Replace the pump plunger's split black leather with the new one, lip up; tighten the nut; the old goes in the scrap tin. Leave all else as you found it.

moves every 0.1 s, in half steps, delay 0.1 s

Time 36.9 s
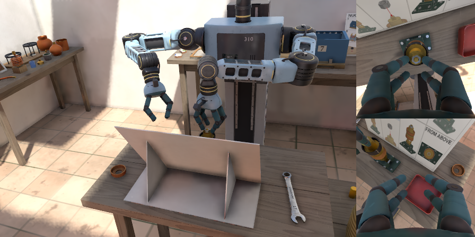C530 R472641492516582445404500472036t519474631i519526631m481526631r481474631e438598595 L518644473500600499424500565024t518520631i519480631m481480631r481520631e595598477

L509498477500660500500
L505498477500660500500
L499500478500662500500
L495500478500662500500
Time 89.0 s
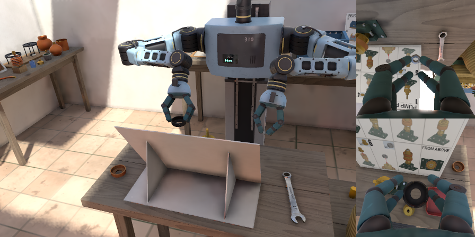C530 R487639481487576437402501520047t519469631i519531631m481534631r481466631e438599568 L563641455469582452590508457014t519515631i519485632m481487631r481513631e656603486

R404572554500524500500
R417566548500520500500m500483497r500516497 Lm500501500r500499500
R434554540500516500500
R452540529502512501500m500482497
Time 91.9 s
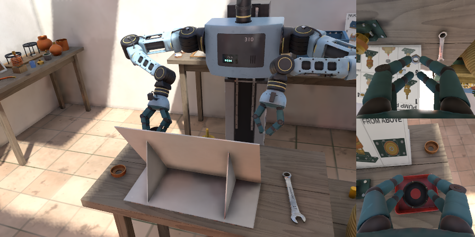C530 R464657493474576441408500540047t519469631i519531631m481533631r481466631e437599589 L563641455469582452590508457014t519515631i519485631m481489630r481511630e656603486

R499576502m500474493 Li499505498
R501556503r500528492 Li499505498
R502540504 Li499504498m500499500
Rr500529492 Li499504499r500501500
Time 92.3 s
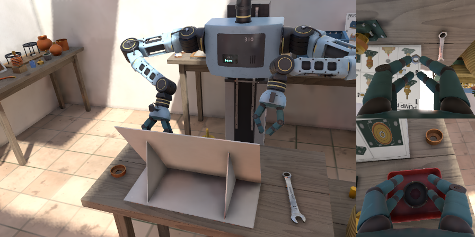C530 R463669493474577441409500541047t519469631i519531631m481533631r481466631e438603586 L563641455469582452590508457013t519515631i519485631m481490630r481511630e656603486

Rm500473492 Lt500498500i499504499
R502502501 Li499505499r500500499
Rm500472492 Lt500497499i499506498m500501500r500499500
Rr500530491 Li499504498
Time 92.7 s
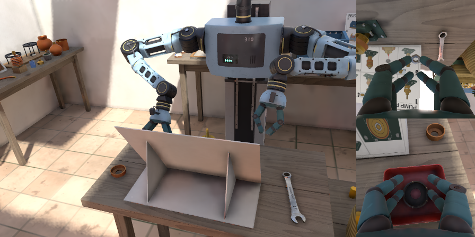C530 R463672494474577441409500541047t519469631i519531631m481533631r481466631e438604586 L563641455469582452590508457014t519515631i519485631m481489630r481511630e656603486

Lt500497499i499503499m500500501r500500501
Rt500494501i500506500m500477494r500526493 Lt500498499i499503499m500499500r500501500
Rt500489500i500511500m500483496r500519495 Li499503499r500502500
Rt500490500m500485497r500518496 Li499503499m500498500
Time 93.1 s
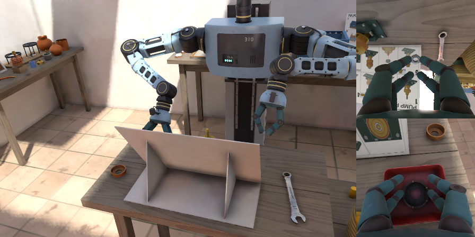C530 R463672494474577441409500541049t519467631i519532631m481533631r481466631e438604586 L563641455469582452590508457014t519515631i519485631m481489630r481511630e656603486

Rm500486497r500516497 Li499504499m500500501r500499500
Rm500487497r500514497 Lt500495499i499508498m500504499r500496499
Rm500488498r500512498 Lt500494498i499509497m500506498r500494498
Rm500489498r500510498 Li499508497m500504498r500496498
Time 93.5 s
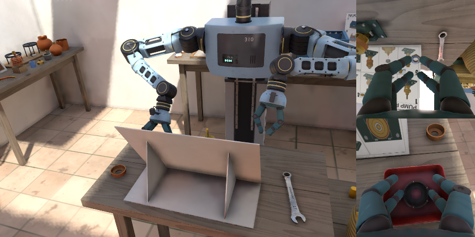C530 R463672494474577441409500541068t519458631i519542631m481535631r481467631e438604586 L563641455469582452590508457013t519515631i519485631m481489630r481511630e656603486

Rm500491499r500508499 Lt500496499i499506498m500501500r500499500
Rm500492499r500506499 Lt500497499i499505498m500498501r500502501
Rm500494499r500505499 Lt500498499i499504498m500497501r500503501
Rm500495499r500503499 Lt500498500i499504499m500497501r500503501
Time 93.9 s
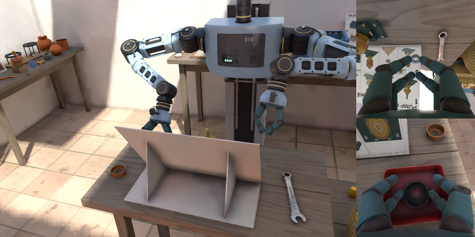C530 R463672494474577441409500541068t519457631i519542631m481535631r481466631e438604586 L563641455469582452590508457013t519515631i519485631m481492629r481508629e656603486

Rm500497500r500502500 Li499503499m500497501r500503501
Rm500498500r500501500 Li499503499
Rm500500501r500500501 Lt500498499i499503499
Rm500501500r500499500 Li499503499
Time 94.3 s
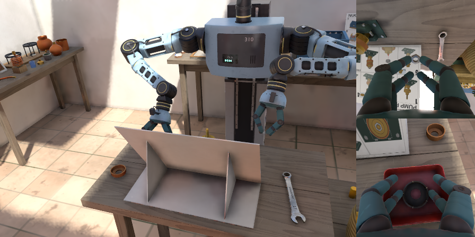C530 R463672494474577441409500541068t519457631i519542631m481535631r481465631e438604586 L563641455469582452590508457014t519515632i519485631m481489630r481511630e656603486

Rm500502500r500498500 Li499503499m500499500r500501500
Rm500503500r500497500 Li499503499
Rm500505500r500495500 Li499503499
Rm500505500r500495500 Li499504499
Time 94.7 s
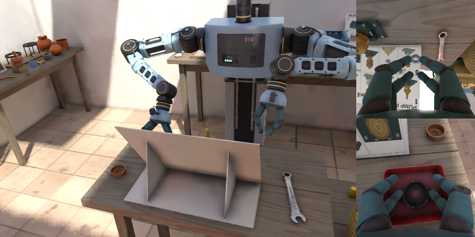C530 R463672494474577441409500541068t519457631i519542631m481537631r481463631e438604586 L563641455469582452590508457014t519515631i519485631m481488630r481512630e656603486

Rm500504500 Li499505499m500501500r500499500
Lt500497499i499505498m500502499
R502486501 Li499505498r500498499
R499468502r500499500 Li499504499m500501500r500499500
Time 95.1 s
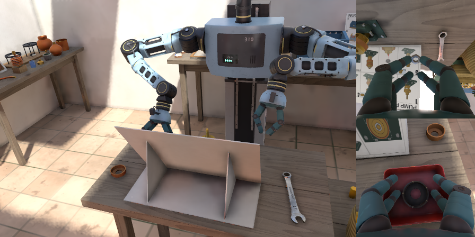C530 R463672494474577441409500541068t519457631i519542631m481542631r481458631e438604586 L563641455469582452590508457014t519515631i519485631m481488630r481512630e656603486

R497440501 Li499504499
R492418502 Li499504499
R466408503500496500500 Li499504498
R436410501500490500500 Lt500498500i499504499m500499500r500501500
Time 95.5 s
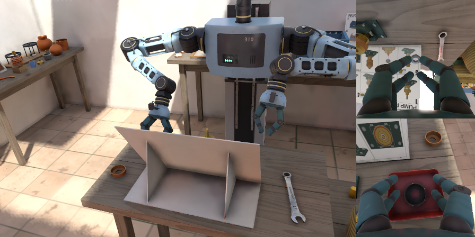C530 R463665493474576441409500541068t519457631i519542631m481542631r481458631e438602588 L563641455469582452590508457014t519515631i519485631m481489630r481511630e656603486

R409436485500488500500 Li499503499
R393466464500486500500 Li499503499
R399494432 Lt500498499i499503499m500499500r500501500
R413510405e490514428 Li499503499
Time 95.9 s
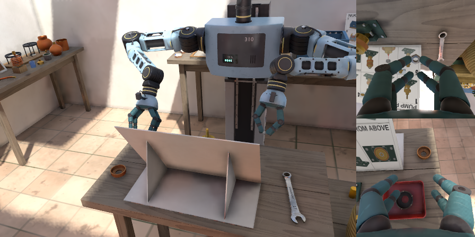C530 R451654491477577440406500535069t519457631i519542631m481542631r481458631e438597595 L563641455469582451590508457014t519515632i519485631m481488630r481511630e656603486

R432520384497502501500 Li499503499
R444524375 Li499503499
R454526379499504502500 Lt500497499i499504499m500501500r500499500
R462524386499504502500 Li499505499m500502500r500498500
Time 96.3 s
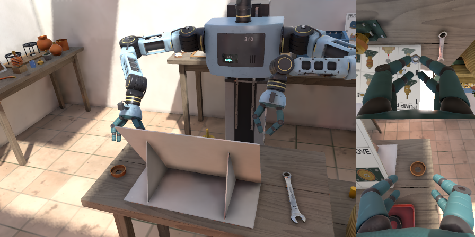C530 R438657475479577440406501534069t519457631i519542631m481542631r481458631e437600582 L563641455469582451590508457014t519515631i519485631m481488630r481512630e656603486

R471520405 Li499506498
R477516425 Li499505498
R484512448 Li499504499r500501500
R490508466 Lt500498499i499503499m500499500
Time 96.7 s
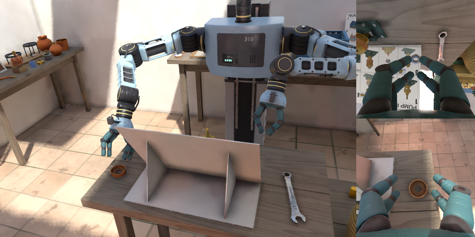C530 R432660458478577440406501535069t519457631i519542631m481542631r481458631e439603566 L563641455469582451590508457013t519515631i519485631m481489630r481510630e656603486

R495504481 Li499503499m500498500
Li499503499r500501500
R501500498 Li499504499m500499500
Lt500496499i499506498m500502499r500498499
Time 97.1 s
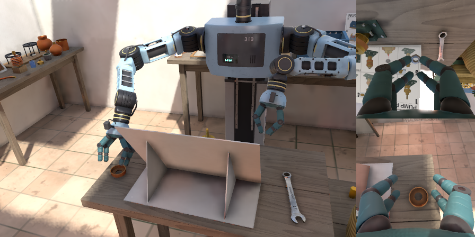C530 R430661454477577440407500536069t519457631i519542631m481542631r481458631e440604562 L563641455469582451590508457014t519515631i519485631m481488630r481512630e656603486

Lt500495499i499508497m500504499r500496499
Li499508497m500505499r500496499
Lt500496499i499508497m500503499
Lt500497499i499506498m500499500r500501500
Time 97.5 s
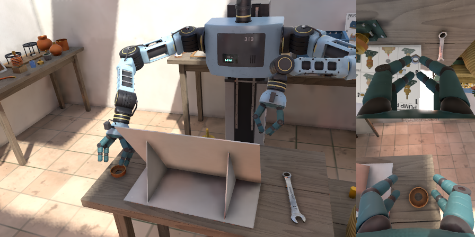C530 R431661453477577440407500536069t519457631i519542631m481542631r481458631e440605562 L563641455469582451590508457013t519514631i519485631m481491629r481509629e656603486

Li499505499
Lt500498499i499504499m500497501r500503501
R501502503 Li499503499m500497501r500503501
R497522512 Lt500499500i499503499
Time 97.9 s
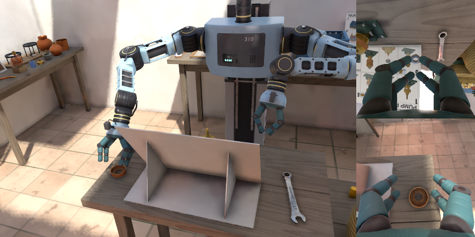C530 R431661453477577440407500536069t519457631i519542631m481542631r481458631e440605562 L563641455469582452590508457013t519515631i519485632m481490629r481510629e656603486

R495546523 Li499503499m500498501
R495556523 Li499504498
R497554517 Lt500498499i499503499
R498542508 Li499503499
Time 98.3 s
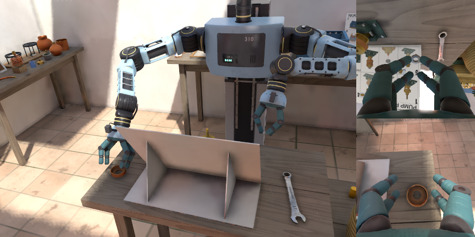C530 R430667456477577440407500536069t519457631i519542631m481542631r481458631e440606563 L563641455469582452590508457014t519515632i519485631m481488630r481512630e656603486

R500532504 Li499502499
R502520501 Li499503499
R503510502 Lt500497499i499505498m500502499r500499499
Lt500496499i499506498m500503499r500498499
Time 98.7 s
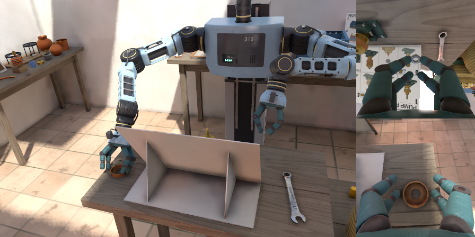C530 R429673456477577440407500536069t519457631i519542631m481542631r481458631e441608563 L563641455469582452590508457014t519515631i519485631m481488631r481512630e656603486

Li499506498r500497499
Lt500496499i499507498m500503499
Li499506498m500501499
Rt500505500i500495500m500495500r500505500 Lt500497499i499505499m500499500r500501501
Rt500503500i500496500m500496500r500504500 Lt500498499i499504499m500498501r500502501
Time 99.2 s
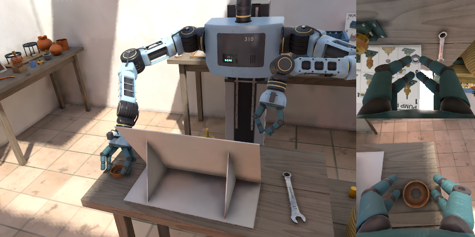C530 R430674457477577440407500536068t519457631i519542631m481542631r481458631e441608563 L563641455469582452590508457013t519515631i519485631m481491629r481509629e656603486

Rt500514499i500479498m500479498r500521498 Li499503499
Rt500505500i500495500m500495500r500505500 Li499503499m500498501r500502501
Rt500505500i500496500m500499500r500499500 Li499503499
Rt500508499i500488498m500483497r500517497 Li499504499r500501500
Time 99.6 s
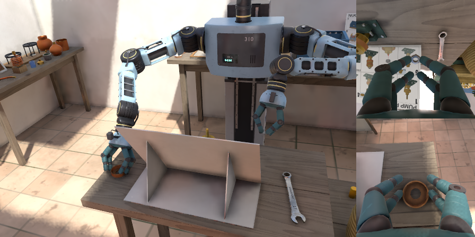C530 R430674457477577440407500536047t519467631i519530631m481535631r481465631e441608563 L563641455469582452590508457014t519515631i519485631m481489630r481511630e656603486

Rt500518495i500472491m500468491r500532491 Li499504499
Rt500518495i500472490m500467490r500534490 Li499504499
Rt500493502i500512502m500498500r500503500 Li499505499m500501500r500499500
Rm500497500r500503500 Lt500497499i499506498m500502499r500498499
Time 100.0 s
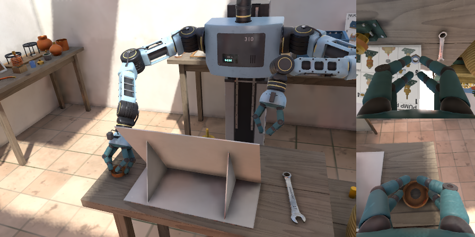C530 R430674456477577440407500536007t519484627i519507624m481534631r481466631e441608563 L563641455469582452590508457014t519515631i519485631m481488630r481512630e656603486

Rr500504500 Li499506498
Rm500495500r500505500 Li499505498
Rm500494500r500506500 Li499505498m500499500
R501496503r500507500 Li499505498m500501500
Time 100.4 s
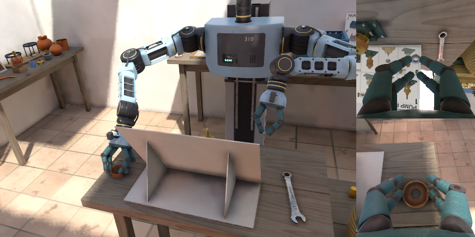C530 R430674457477577440407500536045t519469631i519531631m481535631r481465631e441608563 L563641455469582452590508457013t519515631i519485631m481490630r481510629e656603486

R501484503m500493499 Lt500496499i499506498
R501468503m500492499r500508499 Li499506498r500499500
R506444513r500508499 Li499506498
R511424528m500491499r500509499 Li499506498
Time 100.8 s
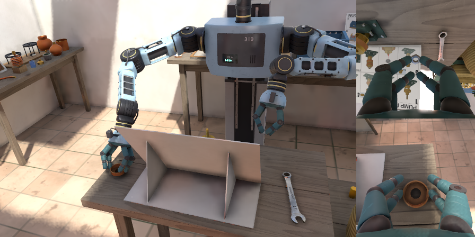C530 R430671457477577440407500536046t519469631i519531631m481535632r481465632e441608563 L563641455469582452590508457013t519515631i519485631m481491630r481509629e656603486

R519412554 Lt500497499i499505498m500499500r500501500
R529412580m500490498r500510498 Lt500498500i499504499m500498501r500502501
R535420601m500489498 Li499503499
R541428614r500511498 Li499503499m500498501r500502501
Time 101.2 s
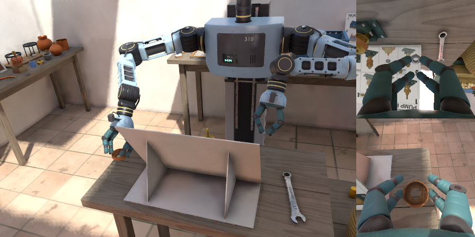C530 R433658465477576440407500536046t519469631i519531631m481535631r481466632e438603572 L563641455469582452590508457014t519515631i519485631m481490630r481510630e656603486

R546434617m500488498 Lt500498499i499503499m500498500
R552436615r500512498 Li499503499m500498500r500502500
R569438602500498500500m500488498 Li499502499
R587442585502492501500m500487498r500513498 Li499502499
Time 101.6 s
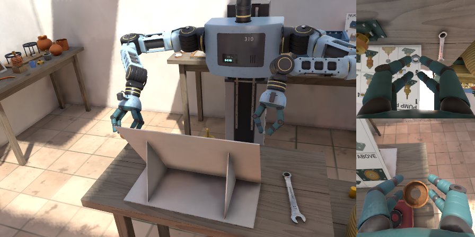C530 R440647483477576439407500536046t519469631i519531631m481534631r481466631e437597589 L563641455469582452590508457014t519515631i519485631m481488630r481512630e656603486

R607448551503484499500 Lt500497499i499504499m500501500r500499500
R621458520503476499500m500486498r500514498 Lt500496499i499507498m500504499r500496499
R630468490501470498500r500514497 Li499508498m500505499r500495499
R633474473501468498500m500485497r500515497 Li499507498m500503499r500497499
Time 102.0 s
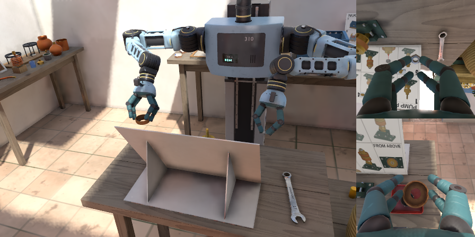C530 R456639491482576438404499528046t519469631i519531631m481534631r481466631e439594597 L563641455469582451590508457013t519515631i519485631m481489630r481510630e656603486

R635476462501470498500e488510408 Li499505499m500500499r500499500e498500499
R634476460500470500500m500484497r500515497 Lt500497499m500498500r500502500
R633478459500470500500r500516497 Lt500498499i499504499m500497501r500503501
R632478456500470500500m500483497 Li499503499
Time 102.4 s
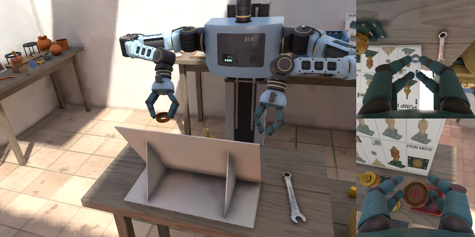C530 R477635485492576436401500511046t519469631i519531631m481534631r481466631e437596584 L563641455470582451590508457013t519515631i519485632m481490629r481509629e656603486

R631484453500470500500r500517497 Li499503499m500498501r500502501
R631488450500470500500m500482497 Li499503499
R623498448498478499500r500518497 Li499503499
R612504446498486499500m500481497 Lt500499500i499503499r500501500
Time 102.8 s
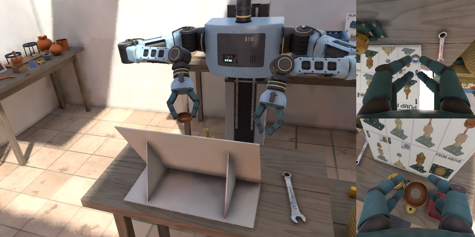C530 R498633477502577436400499495046t519469631i519531631m481534631r481466631e439597565 L563641455470582451590508457014t519515631i519485632m481488630r481511630e656603486

R592510453m500481496e544506400 Li499503499
R570512461m500480496r500519496 Li499503499
R548510471 Li499503499m500499500
R530508481r500520496 Li499503499
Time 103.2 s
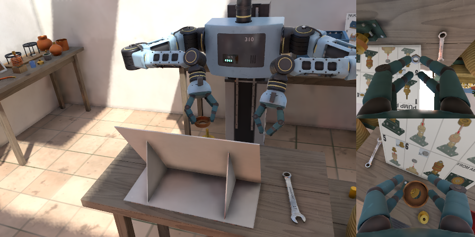C530 R513635469505577436400499491046t519469631i519531631m481534631r481466631e446599548 L563641455469582452590508457014t519515631i519485632m481488630r481512630e656603486

R516504489m500479496
R508502495r500521496 Li499503499
Rm500478495 Lt500498499i499503499
Rr500522496 Lt500497499i499504499m500501500r500499500
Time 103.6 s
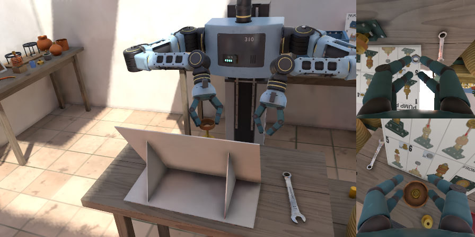C530 R516636467505577436400500491046t519469631i519531631m481534631r481466631e448599543 L563641455469582452590508457014t519515631i519485632m481487630r481512630e656603486

R501500503 Li499504499
Rm500477495r500522495 Lt500497499i499505498m500502499r500498499
Rr500523495 Li499505498
Li499504499m500501500
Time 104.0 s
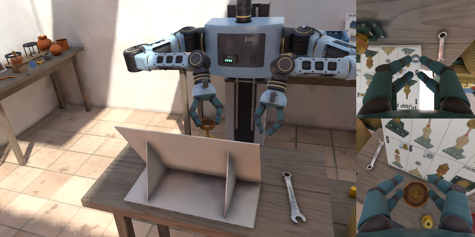C530 R516636467506576436400500491046t519469631i519531631m481534631r481466631e448599543 L563641455469582452590508457014t519515631i519485631m481488630r481511630e656603486

Rm500476494r500524495 Li499504498
Li499505498m500501500
Rr500524494 Li499505498
Rm500475494r500525494 Li499505498
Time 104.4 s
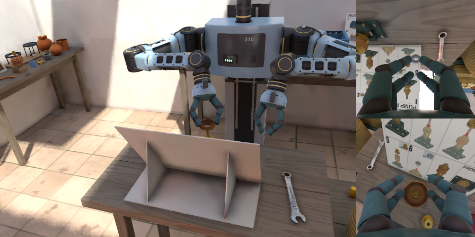C530 R516636467506576436400500491046t519469631i519531631m481534631r481466631e448599543 L563641455469582452590508457013t519515631i519485631m481489630r481510630e656603486

Li499505499
Rm500474494
Rm500474493r500526493 Li499505499
R498500503 Li499505498
Rm500473493 Li499505498
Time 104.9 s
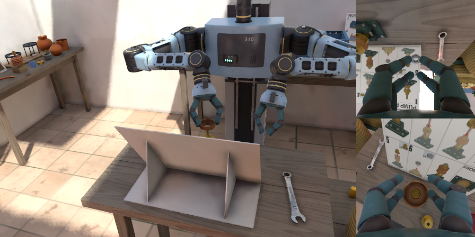C530 R516636467506576436400500491046t519469631i519531631m481534631r481466631e448599543 L563641455469582452590508457013t519515631i519485631m481489630r481510630e656603486

Rr500527493 Li499504498m500499500
Li499504499r500501501
Rm500472493 Li499504498
R501508503m500472492r500528492 Lt500497499i499505498m500501500r500499500
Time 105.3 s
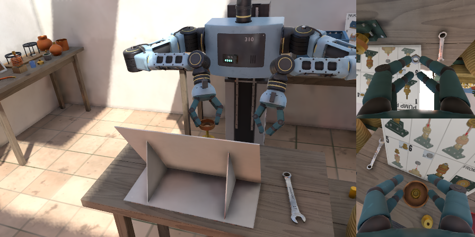C530 R515636467506576436400500491046t519469631i519531631m481534631r481466631e448599543 L563641455469582452590508457014t519515631i519485631m481489630r481511630e656603486

R499532502 Li499505498
R499550502m500471492 Li499505499
R499554502r500529492 Li499505499
R499548502 Li499505499
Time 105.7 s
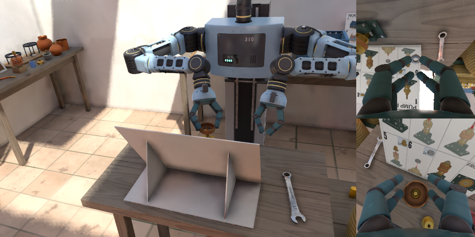C530 R515641467506577436400500491046t519469631i519531631m481534631r481466631e448601544 L563641455469582452590508457013t519515631i519485631m481490630r481510630e656603486

R500538504m500470491 Li499504498m500499500r500501500
R500528504 Lt500498500i499504499
R501522503r500530491 Li499503499m500498501r500502501
R501516503m500469491 Li499503499
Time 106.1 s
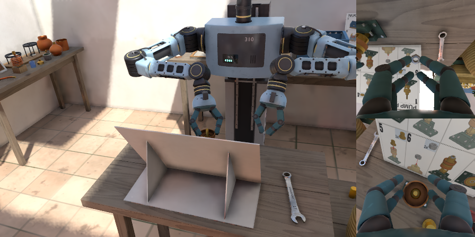C530 R515647467506576436400500491046t519469631i519531631m481534631r481466631e448604544 L563641455469582452590508457014t519515631i519485631m481489630r481511630e656603486

Li499503499
Rm500469490r500531491 Li499503499m500499500
Rm500468490 Lt500498499i499503499r500501500
Li499502499
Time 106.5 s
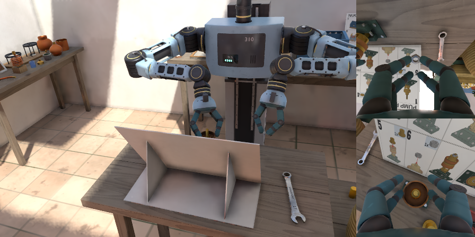C530 R515649467506576436400500491046t519469631i519531631m481534631r481466631e448605544 L563641455469582452590508457014t519515632i519485631m481488631r481512631e656603486

Rr500532490 Li499502499m500499500
Rm500467490
Rt500490500i500510500m500476494r500523494 Li499503499
Rm500478494r500522494 Li499505499m500501500r500499500
Ri500508500m500479495r500521495 Lt500498499m500502499r500498499
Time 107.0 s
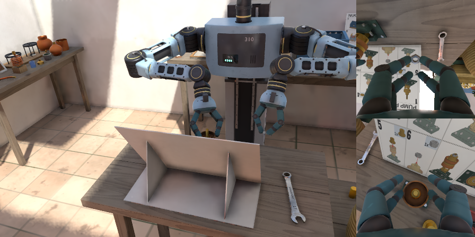C530 R515649467506576436400500491050t519467631i519533631m481534631r481466631e448605544 L563641455469582452590508457014t519515631i519484631m481487631r481513631e656603486

Rm500480495r500520495
Rm500481495r500518496 Li499504499
Rm500483496r500517496 Li499505499m500501500
Rm500484496r500516497 Lt500496499i499507498m500503500r500498500
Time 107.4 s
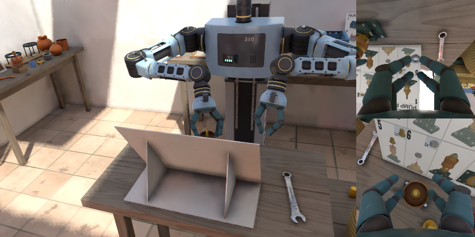C530 R515649467506576436400500491065t519459631i519541631m481534631r481466631e448605544 L563641455469582452590508457014t519515631i519485631m481488630r481511630e656603486

Rm500485497r500514497 Li499507497m500503499r500497499
Rm500487497r500513497 Li499506498
Rm500488498r500512498 Lt500497499i499505498m500499500r500501500
Rm500489498r500511498 Li499504499
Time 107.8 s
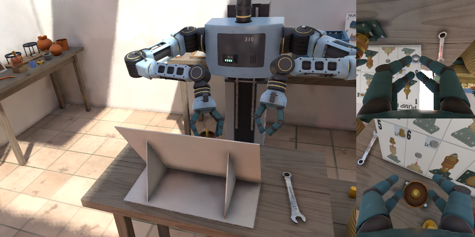C530 R515649467506576436400500491066t519459631i519541631m481534631r481466631e448605544 L563641455469582452590508457013t519515631i519486631m481491629r481509629e656603486

Rm500490499r500509499 Lt500498499i499503499m500497501r500503501
Rm500492499r500508499 Li499503499
Rm500493499r500507499 Li499503499
Rm500494499r500506499 Lt500496499i499506498m500501500r500498500
